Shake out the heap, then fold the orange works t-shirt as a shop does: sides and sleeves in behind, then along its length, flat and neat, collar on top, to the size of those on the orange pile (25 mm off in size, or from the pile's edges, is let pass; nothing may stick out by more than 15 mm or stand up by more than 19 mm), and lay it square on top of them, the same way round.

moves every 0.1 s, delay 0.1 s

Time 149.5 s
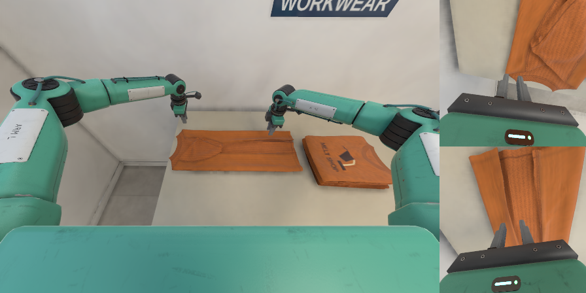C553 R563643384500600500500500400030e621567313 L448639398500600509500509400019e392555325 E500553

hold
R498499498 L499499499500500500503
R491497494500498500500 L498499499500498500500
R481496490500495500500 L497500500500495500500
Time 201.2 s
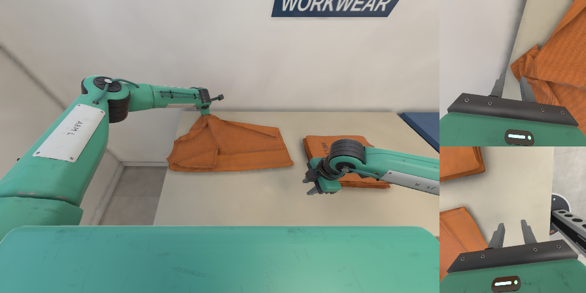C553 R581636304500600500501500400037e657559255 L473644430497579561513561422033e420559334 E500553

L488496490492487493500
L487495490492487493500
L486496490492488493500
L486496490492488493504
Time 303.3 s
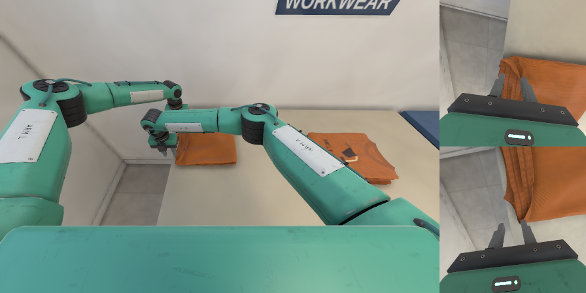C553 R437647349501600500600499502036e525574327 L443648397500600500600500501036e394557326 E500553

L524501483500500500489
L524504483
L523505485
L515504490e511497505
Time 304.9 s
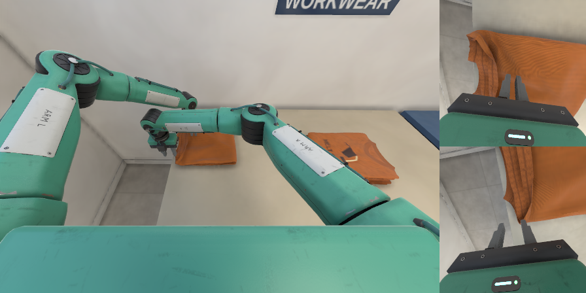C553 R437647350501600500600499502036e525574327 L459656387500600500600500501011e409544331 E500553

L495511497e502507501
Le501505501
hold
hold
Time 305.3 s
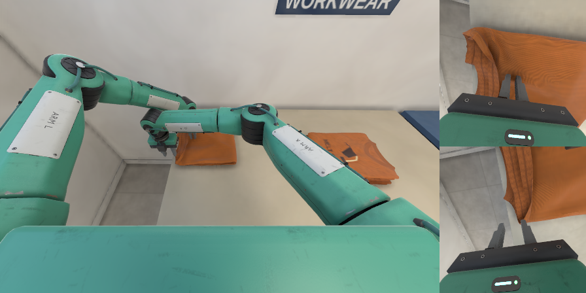C553 R437647349501600500600499502036e525574326 L458660386500600500600500501011e410546331 E500553

hold
L497499499
L494499499
L490499499
L489499499
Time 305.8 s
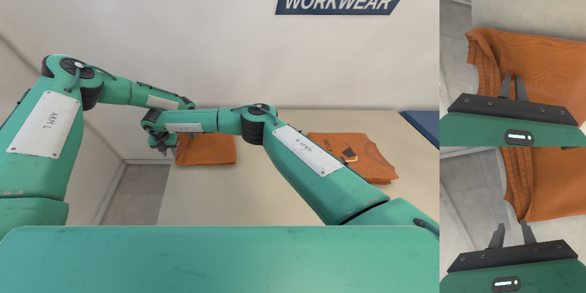C553 R437647349501600500600499502036e525574326 L456660386500600500600500501011e409546331 E500553

L487499499
L487500499
L488500499e489508497
L488500499e487509496
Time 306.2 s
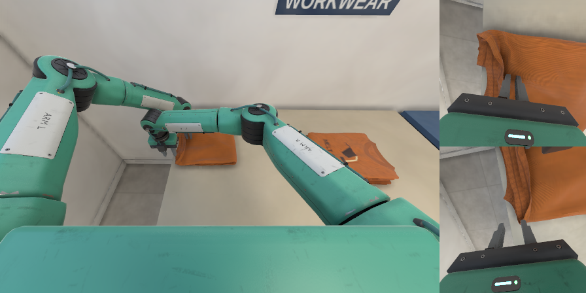C553 R437647349501600500600499502036e525574326 L451660386500600500600500501011e405546330 E500553

L487500498e486511496
L487500498e487510496
L487501498e488510496
L487500500e489509496
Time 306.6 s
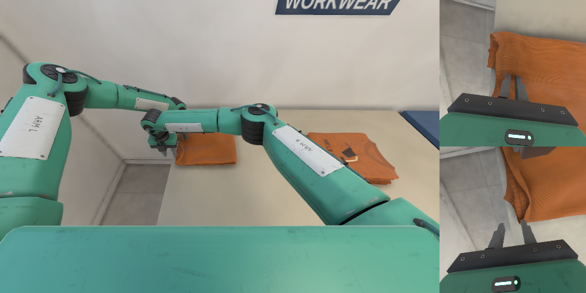C553 R437647349501600500600499502036e525574327 L446661386500600500600500501011e399549328 E500553

L488500499e488510495
L487499499e488510495
L487499498e488510495
L487497499e489507495
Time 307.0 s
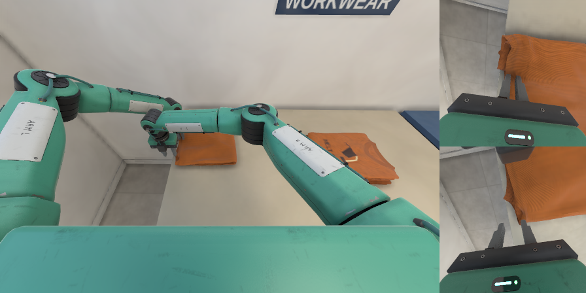C553 R437647349501600500600499502036e525574327 L440661386500600500600500501011e393552325 E500553

L489496499e491507496
L489493500e490506495
R503499499500501501500 L491489501e489504494
L493486501500501498503e489505495
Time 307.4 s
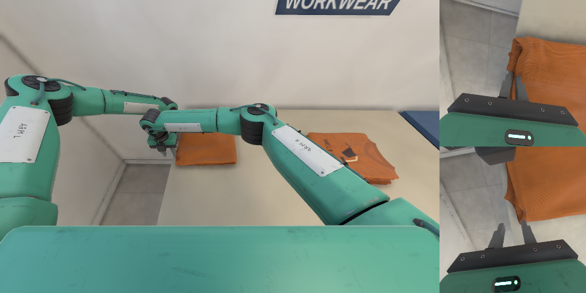C553 R436647349501600500600499503036e525574326 L435660386499600500600501503011e389553323 E500553

L495484502e490503495
R502501500 L498485502499502497507e496500498
L502487505e501499500
L504489507500501499503e505501503
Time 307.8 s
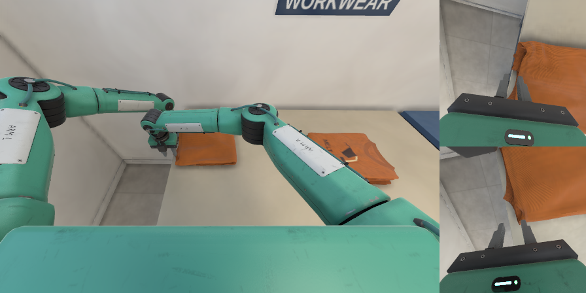C553 R437647349501600500600499502036e526574327 L433655387500600500600500503019e386553322 E500553

L504490509
L504491509500501500504
L505491509
L505491510
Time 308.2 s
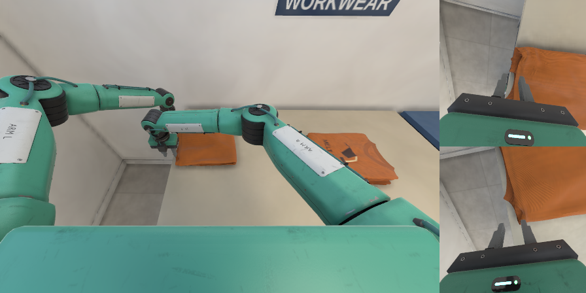C553 R437648349500600500600500502036e526575327 L434652391500600500600500501026e388553323 E500553

L505491510
L504492509501499500504
L504493507
L503495505500500501500
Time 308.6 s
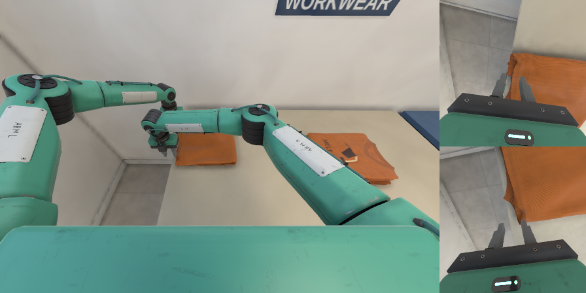C553 R437648349500600500600500502036e526575327 L435649395501600500600499502030e390553324 E500553

hold
L501498500
L501498499
hold
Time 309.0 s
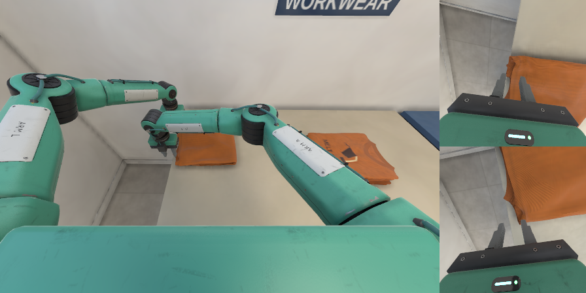C553 R437648349500600500600500502036e526575326 L436648397500600500600500502030e392553325 E500553

R502499499500500500503 L501499499500500499507
R505502499500500497500 L502503503500500497500
R508506498500500494503 L502507507501500495513
R511510497500500491500 L503512511501500493500
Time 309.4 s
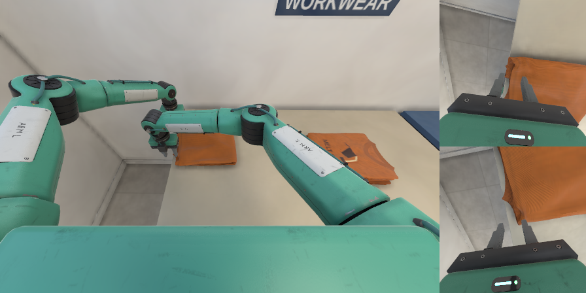C553 R438648349503600500600497502043e525575327 L436649398503600500600497502047e392554325 E500553

R514512496501500489500 L502513513500500492506
R512511496501500490500 L503512511500500492500
R509507497500500493500 L503508508501500494500
R505503498500500496500 L502503504
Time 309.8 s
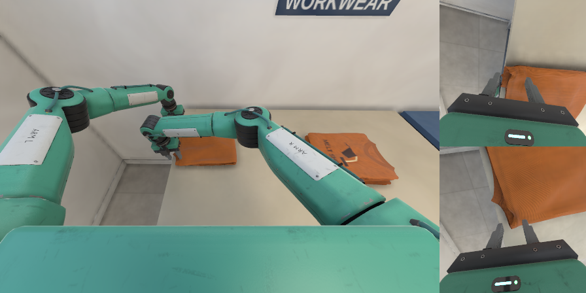C553 R443653348516599501599484501043e521576324 L437654403514599500599486502056e393561325 E500553

hold
L501498499500500500500
hold
hold
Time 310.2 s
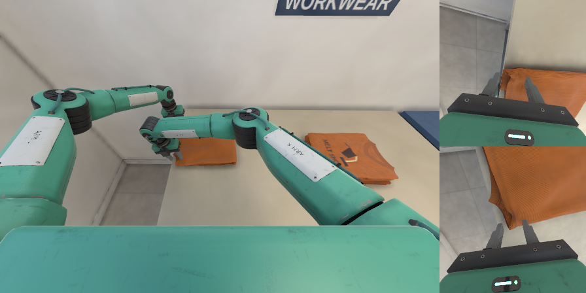C553 R443654348519598501598481501043e520576324 L437655404515599500599485501056e394563325 E500553

R501502499 L501501499
R501505499 L501504499
R502508499 L501507498e507504503
R502509499 L501509498
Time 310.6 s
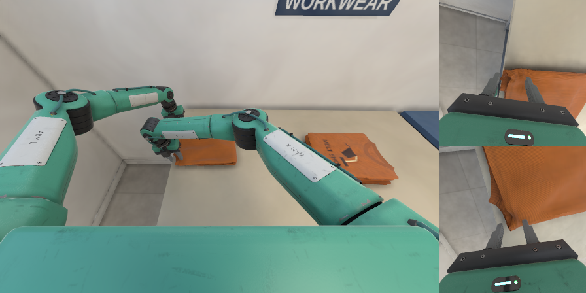C553 R443656348519598500598481501043e520577324 L437656404515599500599485501056e394564325 E500553

R501510499 L501510499
R501510499 L501510499
R501511499 L501511499
R501511499 L501510499
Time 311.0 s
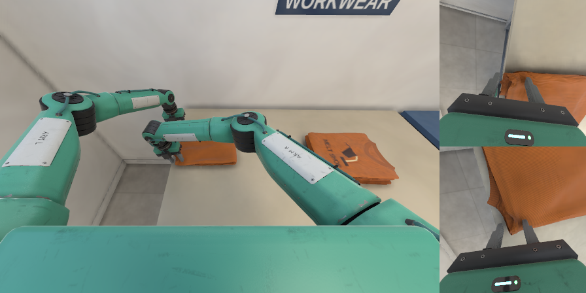C553 R443660348519598500598481501043e519579323 L437660404515599500599485502056e396565326 E500553

R501508499 L501508499
R501505499 L500505499
hold
hold
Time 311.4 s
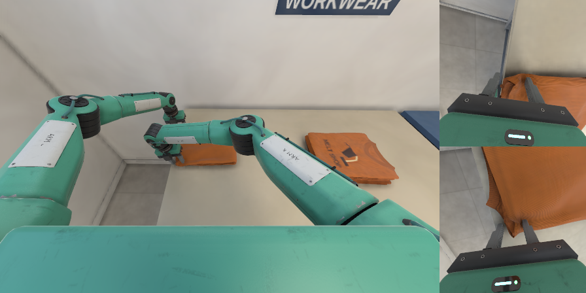C553 R443663348519598501598481501043e518581322 L437664404515599500599485501056e397568326 E500553

R501500498
hold
hold
R501499499
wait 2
R502500499500500500497 L503499499500500499494
R503500499500500499500 L504499499500500498488
R503500499500500498496 L505499498500500498500
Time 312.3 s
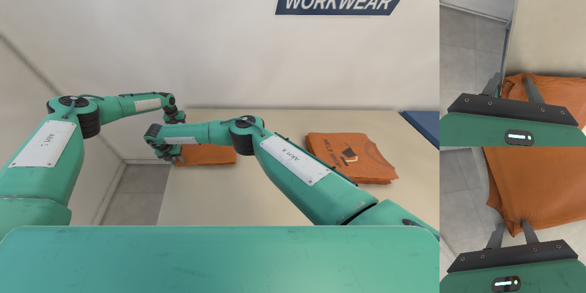C553 R443663348519598501598481502040e518581322 L437664404516599500599484501055e397568326 E500553

R503499499500500497493 L504498499500500498494
R503499499 L504499499500500497500
R503500499500500499497 L504499499500500497495
R503500499 L504500499500500497500
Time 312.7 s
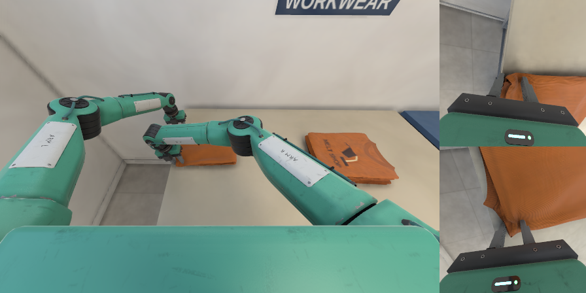C553 R444663348522597500597478502033e517581321 L439664404519598500598481501038e397569326 E500553

R503500499500500500496 L504500499501500497495
R504500499 L504500498501500496500
R504500499500500500495 L504499498500500496494
L504499499500500496500
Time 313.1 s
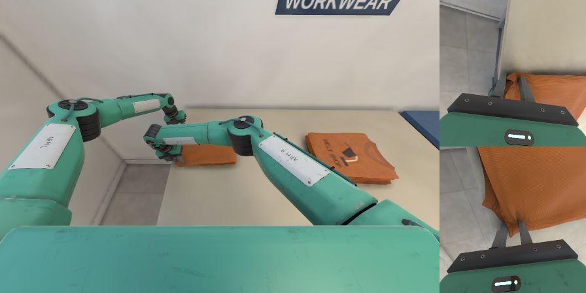C553 R445664348523597500597477502026e517581321 L440664404524597501597476501029e395571325 E500553

R503500500 L504499499
L502499499500500499500
hold
R502500499
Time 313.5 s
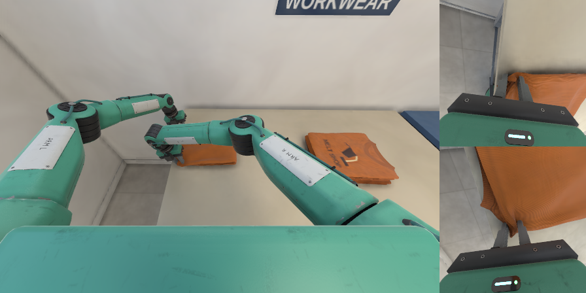C553 R446664348523597500597477502021e518581322 L441664404528596501596472501023e395572325 E500553

hold
hold
R502500499500500501497 L503499499500500500496
R503500499500500501491 L504500499500500500490
R504501499 L504500499
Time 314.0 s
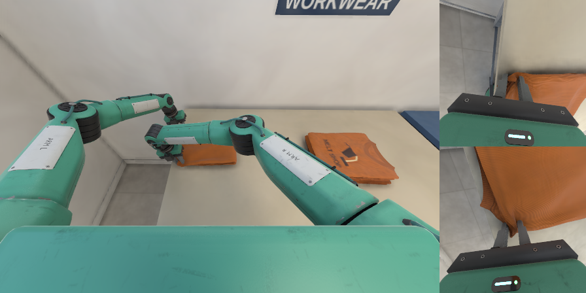C553 R446664348523597500597477502019e518581322 L441664404528596500596472501022e395572325 E500553

R504501499500500500496 L503500499500500500496
R504501500 L504500499
R504501500 L504501499
hold
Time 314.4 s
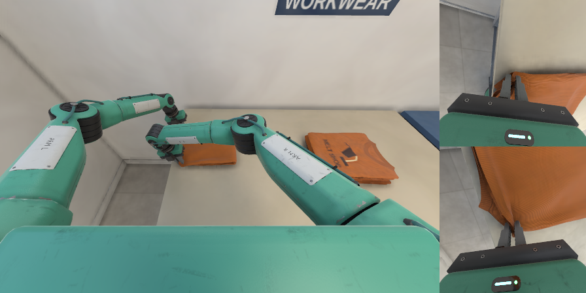C553 R447663348523597500597477502009e519581323 L442664404528596500596472502009e396572325 E500553

hold
hold
R502501499500500500495 L502500498500500501495
R502501500500500500495 L502500498500500501495
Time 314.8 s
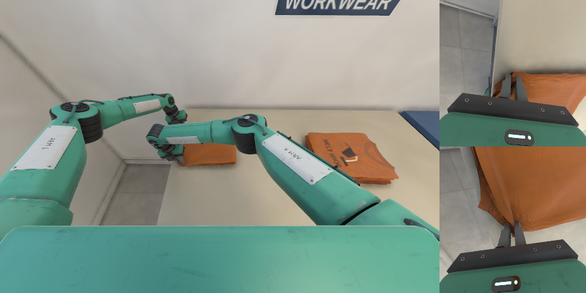C553 R447663348523597500597477502009e520581323 L443664405528596500596472502008e396572325 E500553

R503501500
hold
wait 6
R502499499 L502498499
R503496499500500501500 L502495499501500502500
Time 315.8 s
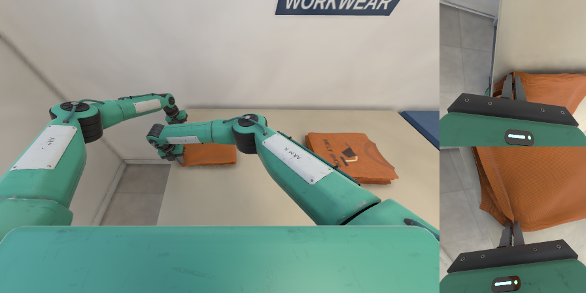C553 R448663348523597500597477502005e520581323 L443664404528596500596472502005e396572325 E500553

R504493499500500502500 L503492499501500503500
R504489500500500503500 L504489499500500504500
R504488499500500503500 L504487498500500504500e507489505
R504488499500501502500 L503487498500500504500
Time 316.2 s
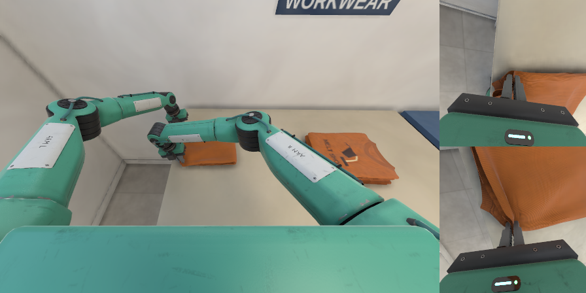C553 R448661348520598500598480502005e523579325 L444661404524597501597476502005e396569326 E500553

R503488499500501502500 L503487499500500504500
R503488499500500502500 L503488499500500504500
R504488500500500503500 L503487499500500504500
R504489499500500503500 L504488498500500504500
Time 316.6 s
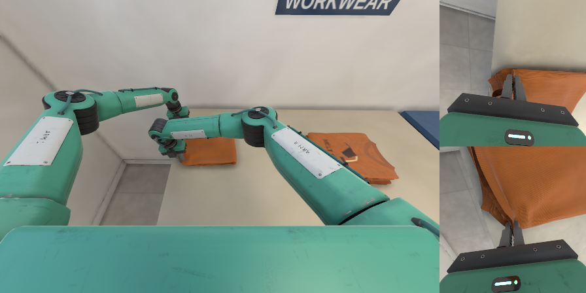C553 R450656348517598500598483501005e527577327 L445657404519598501598481502005e398564327 E500553

R504491499 L504490499500500503500
R503493498500500501500 L503492499500500502500
hold
R501498499 L500498498500500501500
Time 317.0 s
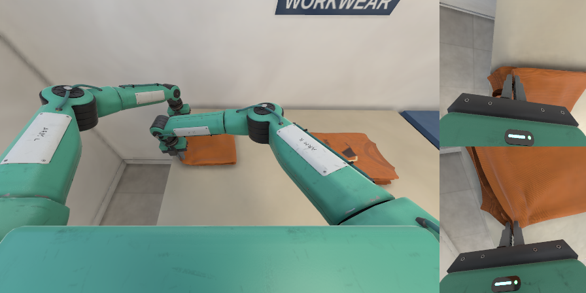C553 R450653348514599500599486501005e530575328 L446653404515599500599485502005e398561327 E500553

L500499499
hold
hold
hold
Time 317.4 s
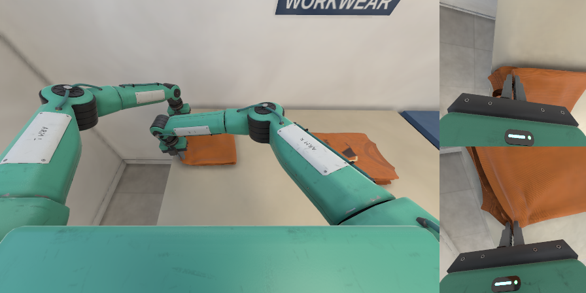C553 R451653348514599500599486501005e531575328 L446653404514599500599486502005e399561327 E500553

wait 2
R503496499500500501500 L503496498500500501500
R505493499500500502500 L505493498
R508490499500500503500 L508489499500501502500
R509488499500500503500 L510488499500500503500
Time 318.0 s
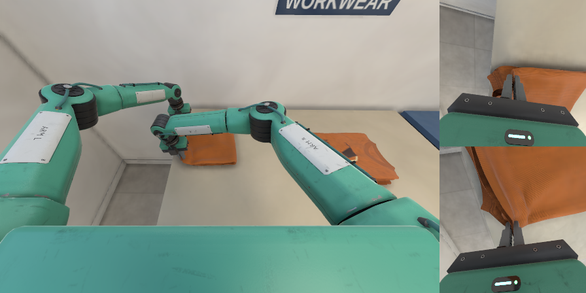C553 R451651348513599500599487501005e533574329 L447652404514599500599486502005e399560328 E500553

R509487499500500503500 L510487499500500504500
R509487499500500503500 L509487498500500504500
R509487499500500503500 L509486498500500503500
R509488499500500503500 L510487499500500503500e513491505
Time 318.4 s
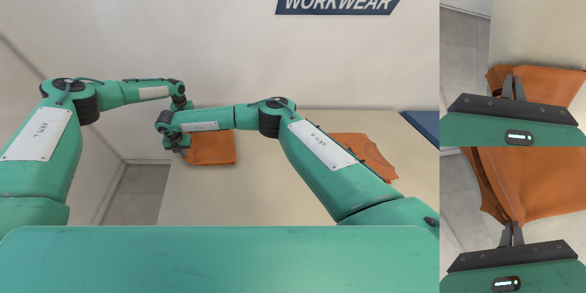C553 R455647348509600500600491502005e539572331 L450647404509600500600491502005e402557329 E500553

R508490499 L508489499
R506493499500500502500 L506492499500500502500
R503495499
hold
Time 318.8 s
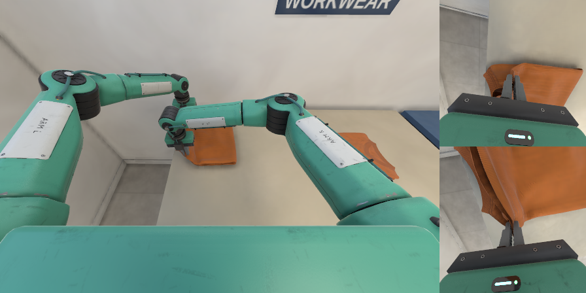C553 R457643348506600500600494502005e544570332 L453643404506600500600494502005e404553330 E500553

hold
R501499499
L501498499
hold
hold
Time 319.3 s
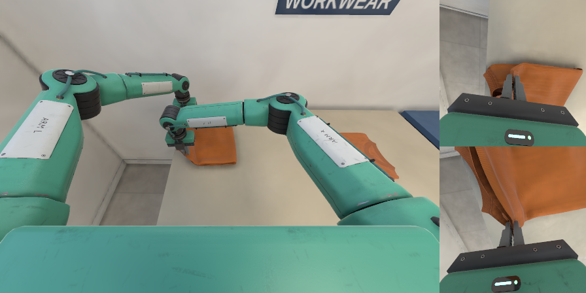C553 R458642348505600500600495502005e545570332 L453643404506600500600494502005e405553330 E500553

hold
R501498499e499503500 Le502505501
Re500506501 L501498498e501507500
Re500507501 Le501509500
Re500508501 Le501509500
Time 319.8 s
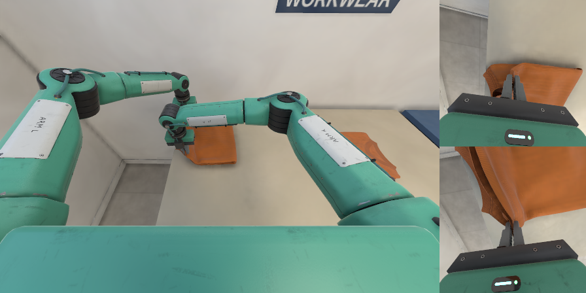C553 R458640348505600500600495502005e545567333 L453640404506600500600494502005e404551330 E500553

Re500508501 Le501509500
Re500510501 Le501511499
Re500510501 L500498499e501512499
Re500511501 Le501512499
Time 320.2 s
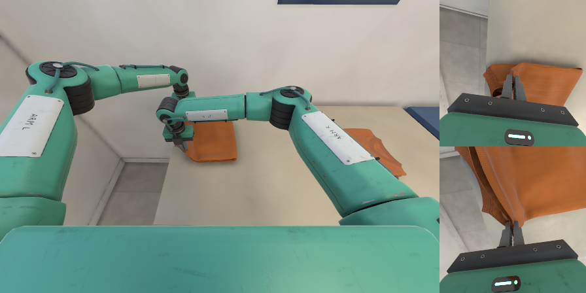C553 R458633348505600500600495502005e545564333 L453633404506600500600494502005e403547329 E500553

R501499499e500512501 Le501514499
Re500512501 Le501513499
R501499499e500511500 L501499498e502512500
Re500508500 Le502510500
